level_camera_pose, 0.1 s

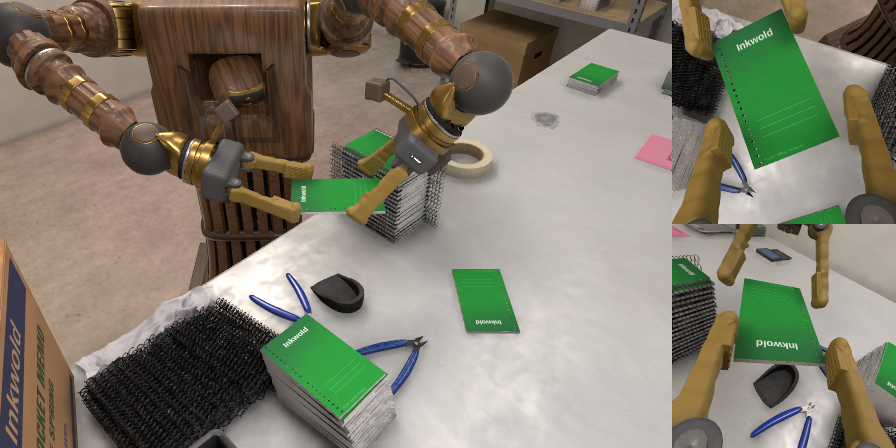R -52 444 609, 96 23 -14, -15 0 -99, 77. L 41 442 612, -61 79 10, 15 0 99, 97. Camera 1367, 0 64 77, 100 0 0
R487611402596523486485500401077 L510611403439579510515500599097

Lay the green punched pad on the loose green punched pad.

R487611402596523486485500401067 L510610403439579510515500599089
